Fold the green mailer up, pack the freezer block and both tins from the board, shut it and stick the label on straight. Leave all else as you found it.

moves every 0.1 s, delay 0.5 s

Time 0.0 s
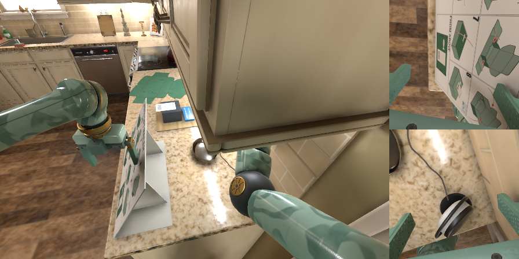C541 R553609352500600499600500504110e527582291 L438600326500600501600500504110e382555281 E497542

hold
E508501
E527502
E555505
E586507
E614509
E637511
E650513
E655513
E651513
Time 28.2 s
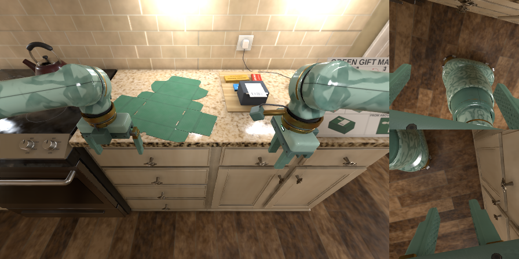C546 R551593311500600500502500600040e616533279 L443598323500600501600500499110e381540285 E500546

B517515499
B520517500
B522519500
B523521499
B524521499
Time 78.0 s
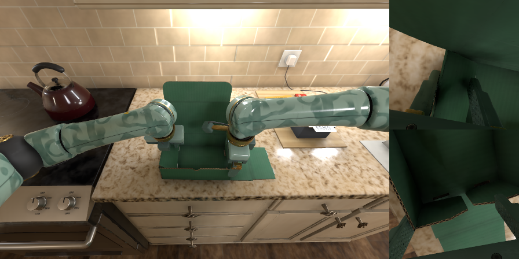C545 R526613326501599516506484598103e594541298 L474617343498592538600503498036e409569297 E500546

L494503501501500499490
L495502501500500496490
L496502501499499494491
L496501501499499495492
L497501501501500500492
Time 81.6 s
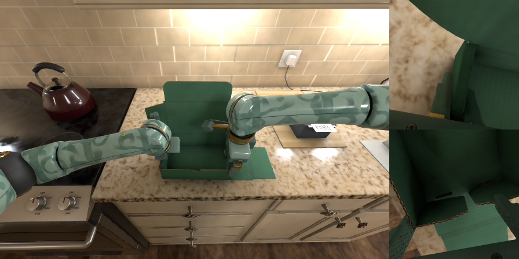C545 R527612325501599513506487599103e594541298 L471623344500587550600501499009e404575292 E500546

R502491500514498499506 L502511501
R503489499516498499500 L502507501
R504489498514501500492 L502504501
R506490498506508502500 L502503501
R510491499498515503490
R513492500492520504500
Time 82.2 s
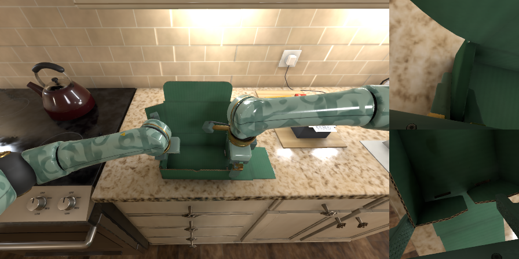C546 R527610325501597523505476597109e595539297 L471624344500587549600501499009e404575291 E500546

R514493500489523505491 L501503499502502501500
R514493500487524505500
R513493500487524505490
R512492499488524505500 L499503500
R512492499489524505489
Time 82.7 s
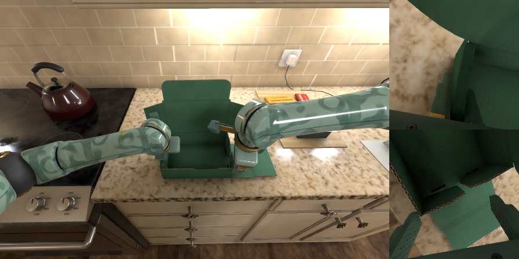C546 R532605323504596527529473592082e599535294 L471624344500587549600500500009e404575291 E500546

R511495499491524505500
R510497500494525504487
R509499500497526503500
R508500499499527503488
R509500499499527502500
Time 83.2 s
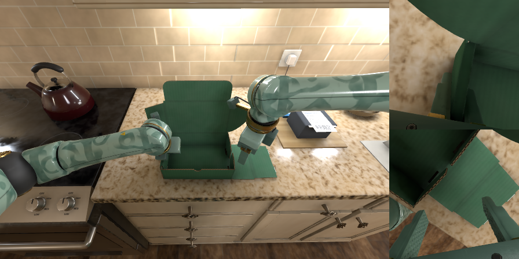C546 R539601323502600505566495575062e602531291 L472624344501587549600500499009e404575291 E500546

R509500500499527502488
R509500500499527503500
R507500500499525503500
R504500500499515501500
hold
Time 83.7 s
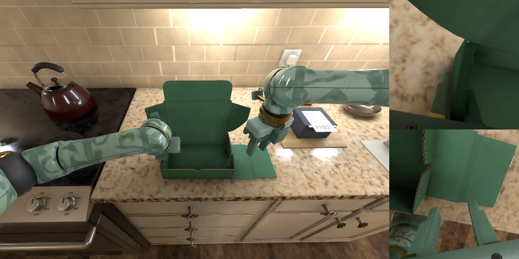C546 R544600323496600500594504533037e607529287 L472624344501587549600500499009e404575291 E500546

hold
hold
hold
R500499499
R500499497
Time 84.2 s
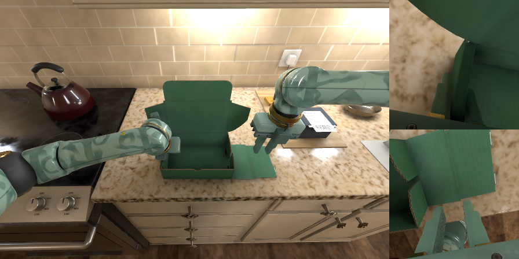C546 R547600323493600500600507498025e610528284 L472624344501587549600500499009e404575291 E500546

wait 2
R500502501500500500519
R506514507
R512527513500500499539
R515532515
R515533515500500499518
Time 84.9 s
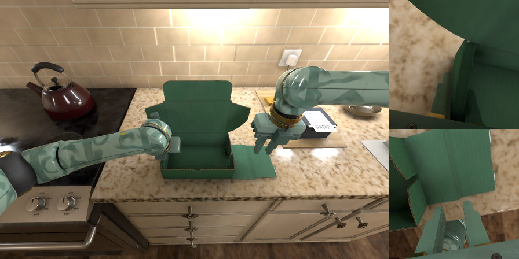C546 R547600322493600500600507498025e611528284 L472624344501587548600500499009e404575291 E500546

R515532515
R513530513501499499500
R508525509
R503519504
R501513501
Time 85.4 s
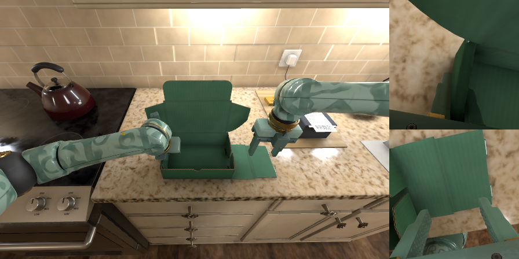C546 R553612327494600500600506498077e610536285 L472624344500587548600500499009e404575291 E500546

R500508500
R500504500
hold
hold
R496501500
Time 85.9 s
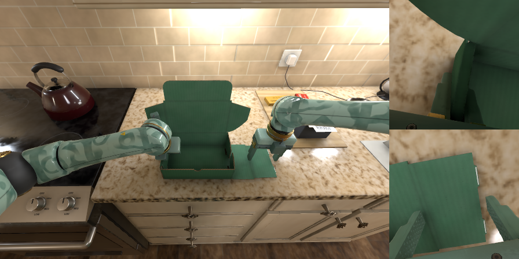C546 R558626332495600500600505499082e609543286 L472624344500587548600500499009e404575291 E500546

R493501499500501500500
R490501499500501501500
R490500499500500500500
R492497499500500494500
R494494499500500488500
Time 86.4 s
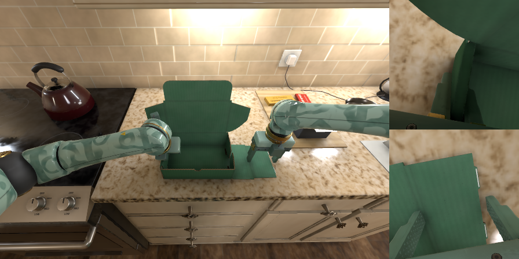C546 R558627332495600500600505499082e608543287 L472624344500587548600500499009e404575291 E500546

R492489499500500488500
R491486500500500493500
R488482500500500500500
R485480499500500506500
R482479499500500510500
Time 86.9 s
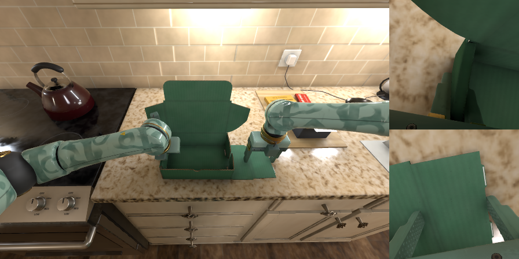C546 R555626332507600500600493498084e603541291 L471624344500588548600501499009e404574291 E500546

R479481499500499512500
R476484499500500514500
R478489500500500513497
R494498499499500509500
R514505499499500505488
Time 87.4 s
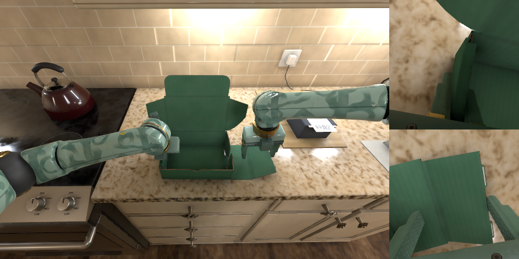C546 R551617332509600501600491498085e601535293 L471624344500588548600501499009e404574291 E500546

R524507500500500503500
R525506501502500502480
R526504504505501502500
R526504506508501502480
R526505508510501502500
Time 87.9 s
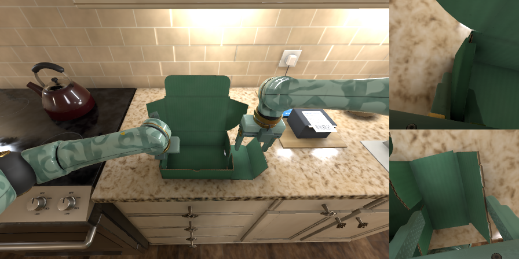C546 R546610332493600501600507498072e606536289 L471624344500588548600501499009e404574291 E500546

R525505508511501502481
R523506508511501502500
R521508509511502502496
R515512508510502501500
R507516507509501501495
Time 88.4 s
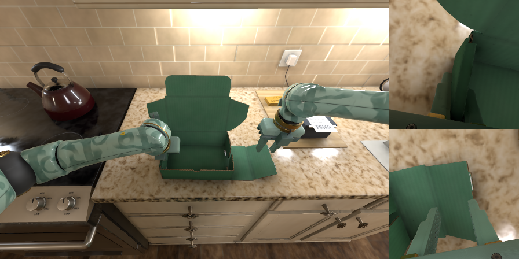C546 R560614334490599510599511498031e617539279 L471624344501588548600501498009e404574291 E500546

R502519508509501500500
R501519507508501500500
R500512504505501500500
R500504501
hold
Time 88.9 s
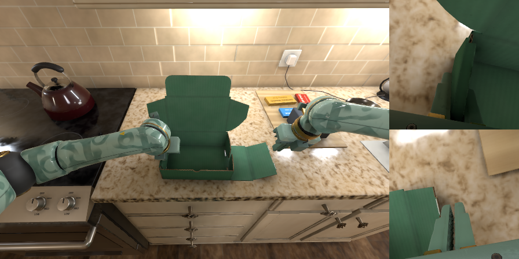C546 R570619339487595529599514498000e623544270 L471624344501588548600501498009e404574291 E500546

hold
R494497497500501500500
R489494494500502500500e498495504
R485490495
R483487498
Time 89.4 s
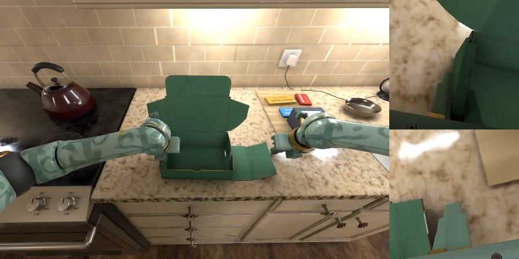C546 R571626341488592538599514498000e623547270 L471624344501588548600500498009e404574291 E500546

R481487500
R476490501
R471494501
R473494501
R475491500
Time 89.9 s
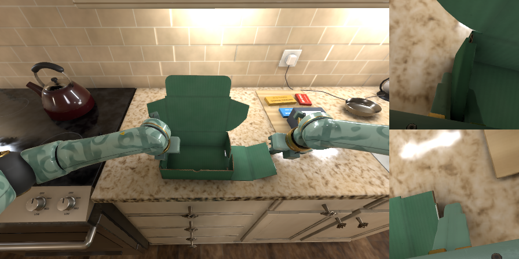C546 R565621339489592539599514496000e621545272 L471624344501588548600501498009e404574291 E500546

R476487501
R477483501500500499500
R477483501500500497500
R476485501500500495500
R475487501500500494500
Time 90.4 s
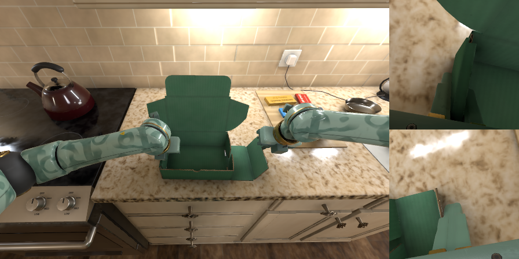C546 R553616340489592539599514496000e616543280 L471624344501588548600501498009e404574291 E500546

R475490501499500493500e471485522
R474493501499500492500
R475496501500500492500
R478499501500500494500
R488500501500500497500
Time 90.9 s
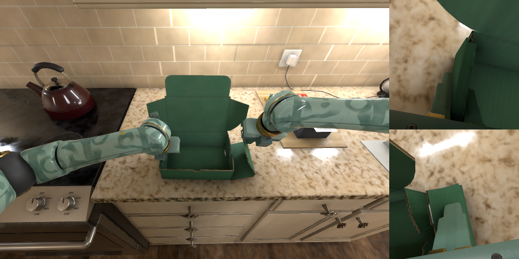C546 R540607340495592538600507496000e606538289 L471624344500588548600501498009e404574291 E500546

R498500501500500499532
R502500501
R502501501500500502540
R501503500500500508533
R500505500501500514500
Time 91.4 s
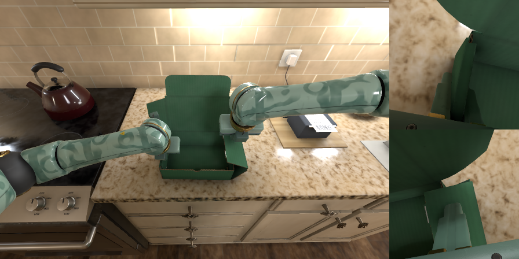C546 R528605340506593537600495496000e591533298 L471623344500588548600501498009e404574291 E500546

R499505500501500518500
R498505500501500517500
R496503500500500512500
R494501501500500506492
R494500501500500504500
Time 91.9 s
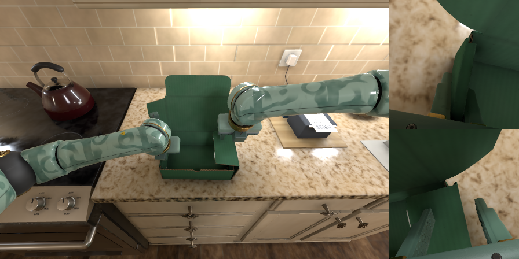C546 R529605340499593538600503496064e597536295 L471623344500588548600501498009e404574291 E500546

R493500500500500503485
R491500500
R490501500
R494501501
R498500500
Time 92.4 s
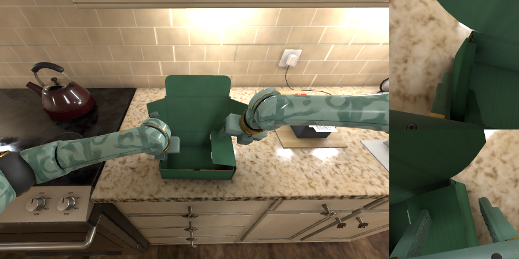C546 R526607341477589539596526496056e604542291 L471623344500588548600501498009e404574291 E500546

hold
hold
R500505501500500494500
R500510501500500488500
R500511501499500486500
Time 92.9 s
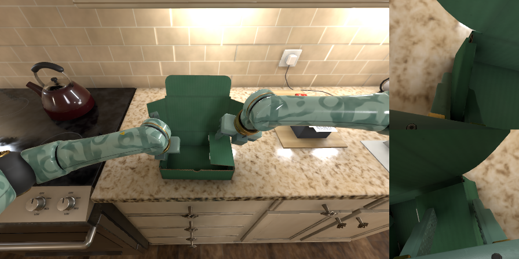C546 R523607341476589539596527496048e601542293 L471623344501588548600500498009e404574291 E500546

R501512500499500487500
R502512500500500489500
R502513500500500491494
R504513500499500493500
R505512500499500495489
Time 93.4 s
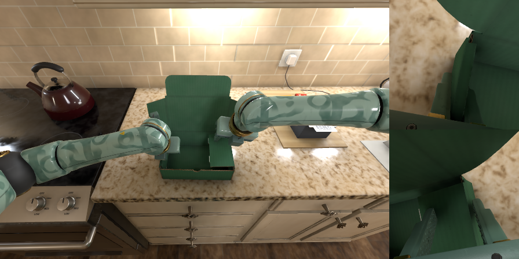C546 R523610341489592538599514496048e595541296 L471623344501588548600501498009e404574291 E500546

R505513499500500495500
R505513500500500495490
R506509500501500497488
R507506500502500499490
R508504500502500499490
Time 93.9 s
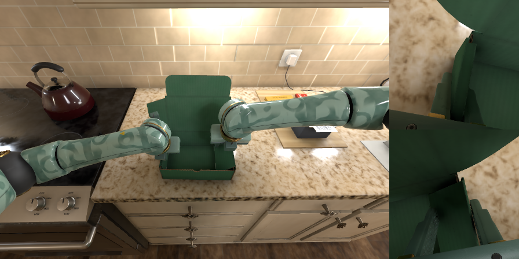C546 R524617341504593537600498496036e588542300 L471623344501588548600501498009e404574291 E500546

R508503500502501499490
R506502500501501502490
R503500501501500505492
R503500501501500506493
R502500501501500505500
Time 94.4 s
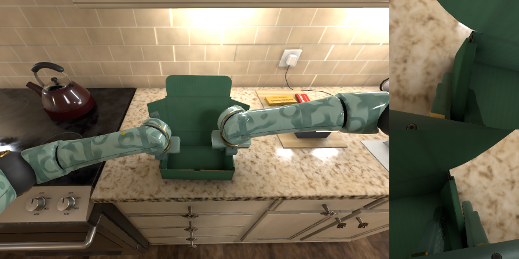C546 R527620340506591540600494496018e589544300 L472623344501588548600500498009e404574291 E500546

R502499501501501501500
R502500501502501497500
R502500501502500497500
hold
hold
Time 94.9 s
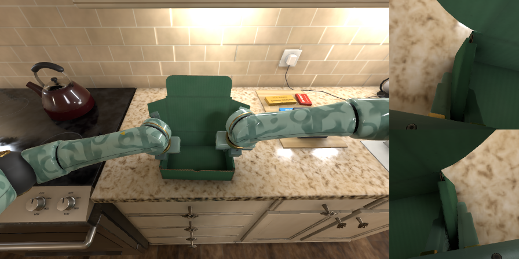C546 R527620340498591541600504496010e594546297 L472623344501588548600500497009e404574291 E500546

hold
R501503502503500500500
R500507502506500500500e499504500
R500510501506500500500
R500513501503500500500
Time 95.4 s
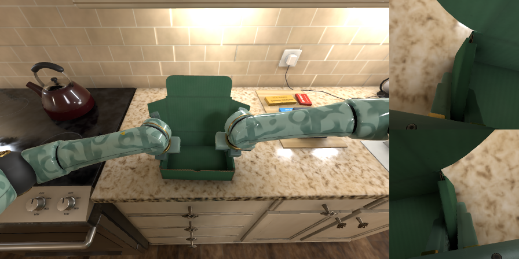C546 R528621340501591542600500496009e592545298 L472623344501588548600500497009e404574291 E500546

R500515501501500500500
R500515501
R500516501
R500517501500500500500
hold
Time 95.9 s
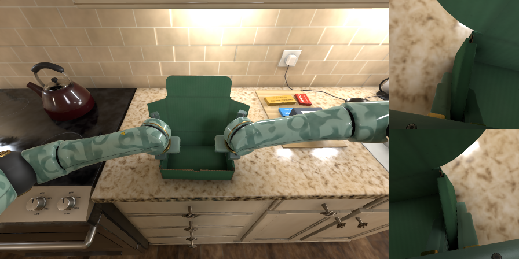C546 R528622341502587549600500496009e592547298 L472624344501588548600500498009e404574291 E500546

hold
hold
hold
R500516501
R500518501
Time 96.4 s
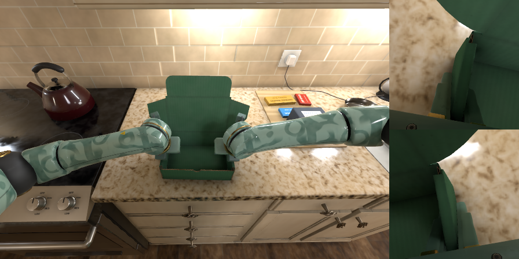C545 R528624341502587550600500496009e591549298 L472624344501588548600500498009e404575292 E500546

hold
hold
R501506501502500501523 L500500504503501500523
R501497501 L501496507503502500500
R501494501502500500500 L501495508
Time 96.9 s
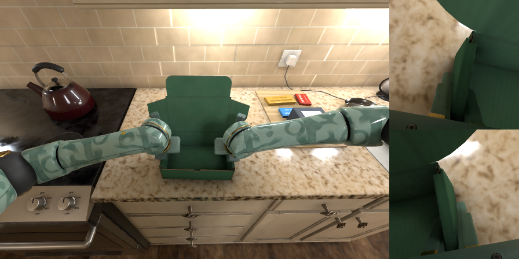C545 R528625341502587549600500496009e591549298 L472624344501588548600500498009e404575292 E500546

hold
hold
hold
hold
hold
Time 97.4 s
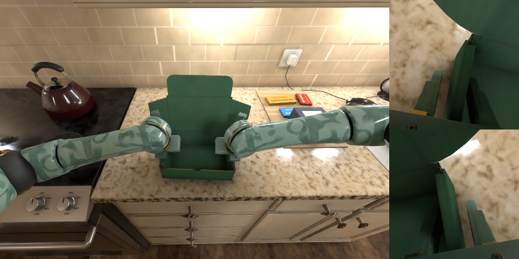C546 R528623340502587549600500496033e592548297 L472622345501587549600501496032e404574291 E500546

L500500499
L500500498
hold
L499500498
hold
hold
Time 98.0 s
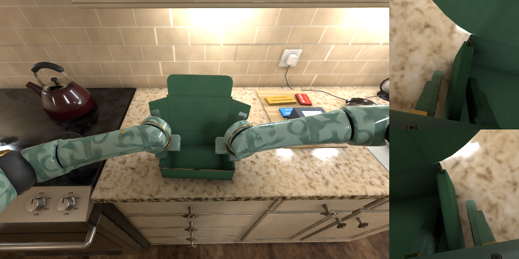C546 R528623341502587550600500496033e592548297 L472622345502586550600500496032e404574291 E500546

R501483492494500500500 L500483492494500500500
R501467484488500501500 L500466485488500500500
R502462481487500501500 L499460482486501501500
R505465482487499500503 L496463482486503502504
R516473485488494498500 L486469485487509503500
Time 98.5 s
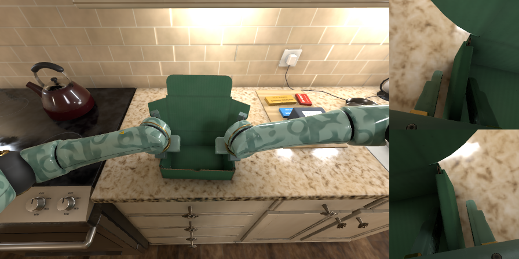C546 R528623341502587550600500496033e592548297 L472622345502586550600500496032e404574291 E500546

R528482488490489497506 L476477486488515503504
R541490489492484497500 L466482487489521504500
R557499491494482494497 L454484490491524505496
R501500501500500499494 L502501501501498499500
R505501501
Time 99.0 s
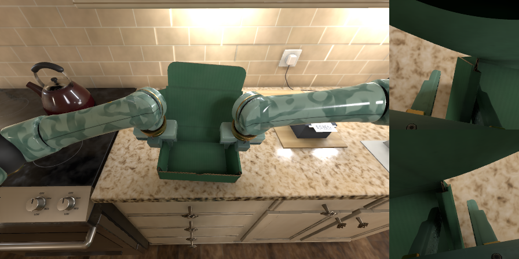C546 R532604331499596528600500503047e598534294 L469603335503596526599501486046e401561295 E500546

hold
hold
hold
hold
hold
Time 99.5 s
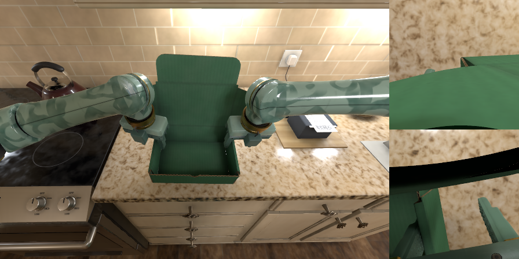C546 R531602330494597525600505507057e602533292 L467601333501598521597504478048e399556295 E500546

hold
hold
hold
hold
hold
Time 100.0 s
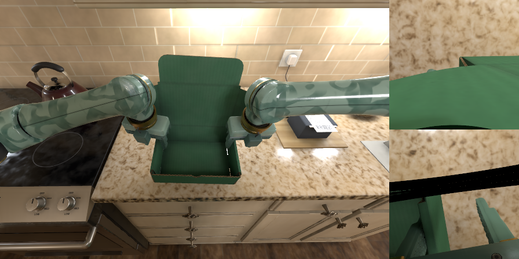C546 R531602330495597525600504507057e601533292 L467601333503598521597502477048e399557295 E500546

R504511507 L499510507
R505521514 L499520514
R505526517 L500524516
R505525517 L500524516e508520497
R505523513 L500522513
R505520510 L499519511
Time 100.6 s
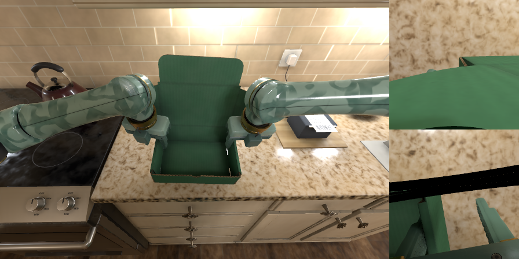C546 R531602330495597525600503507057e601534293 L467601333503598521597502476048e399558295 E500546

R504516507 L499515507
R503513503 L498511503
R503512501 L498510501
R503511500 L498510501
R504507501
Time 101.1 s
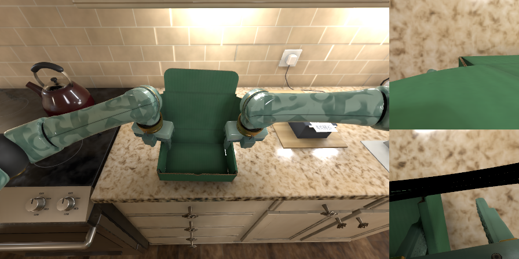C546 R533615338495597525600503507057e598543294 L468615341503598520597502476047e404567294 E500546

hold
hold
R504504500
R503504500501500500497 L499501500501500500497
R501503499503502499500 L500500500504496499500
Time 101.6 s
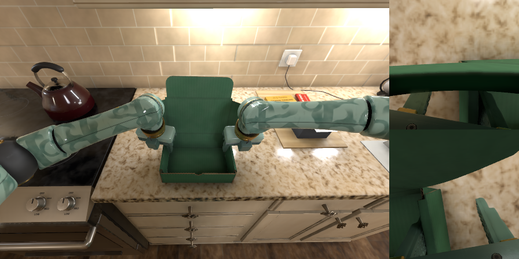C546 R533621340495597525600503507057e597546295 L468621343503598520597502476047e405570294 E500546

R499502498506503498497 L502499500507493498497
R496500497507503498500 L503498499509491497500
R494499496507503498497 L504497498509491497497
R494498496507504498500 L505497498509491497500
R494498497507504498497 L505498498508492498497
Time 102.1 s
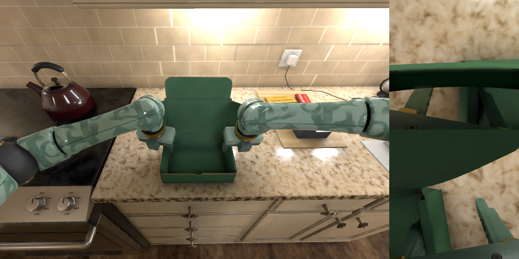C546 R532621340496596529600502505054e597546295 L468621342503597524598502481043e405570293 E500546

L504500498507495499500
R499499499501500500497 L504501499505498499497
hold
R500500499500500500497 L501500499501501500497
hold
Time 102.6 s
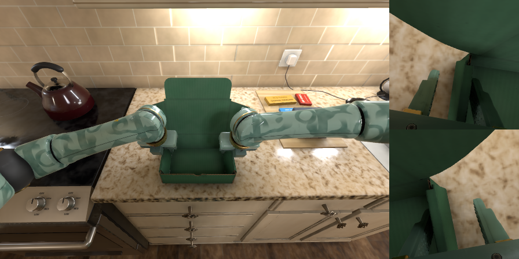C546 R529621339502591541600499498048e594546296 L471620342502592540600499497037e403573291 E500546

R500500500500500500497 L499500499500500500497
hold
R501499500500500500497 L500499500500500501497
hold
R500499499500500500497 L500500500500500500497
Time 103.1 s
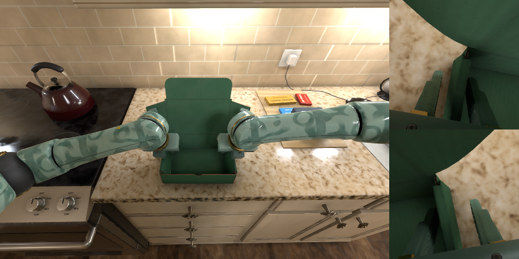C546 R529621338502591541600499498043e594547296 L472620342503590544600498497032e403574290 E500546

hold
L499499499500500500497
hold
R501500500500500499497 L500499500500500500497
hold
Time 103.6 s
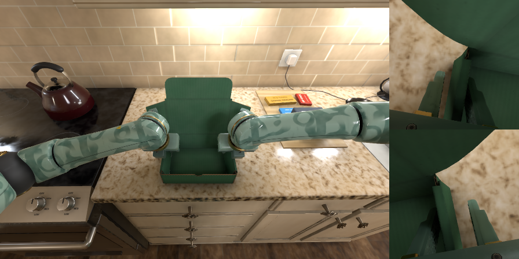C546 R529621338501591541600499498035e594547296 L472620342502590544600499497023e403574290 E500546

L499500500500500500497
R500499499
L499499499500500500497
L500499499
L500500499500500501497
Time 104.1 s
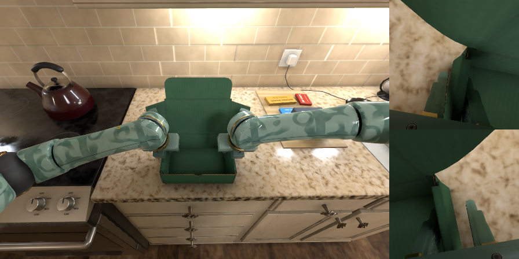C546 R529621339502591541600499498032e594547296 L472620342503590543600498497018e403574290 E500546

hold
L500500500500500500497
L500501500502500500500
L500503499503500500500
L500505498503500500500
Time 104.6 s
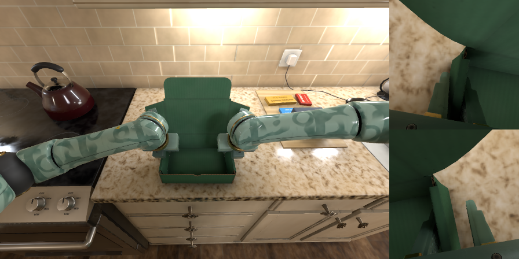C546 R529621338502591541600499498032e594546296 L472620342503590543600499497011e403574290 E500546

L500506498503500500500
L500505498
L500504498500501499500
L500504498500501499497
L499503498499501500507
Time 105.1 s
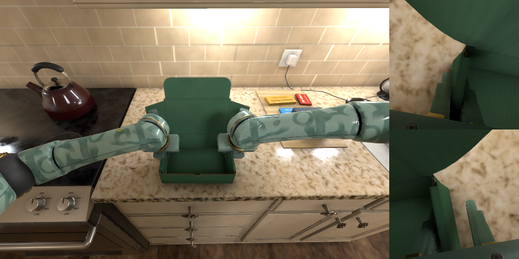C546 R529621339502591541600499498032e594546297 L471621342502588547600499498009e403575290 E500546

hold
L500503499499501499507
hold
hold
L500506499
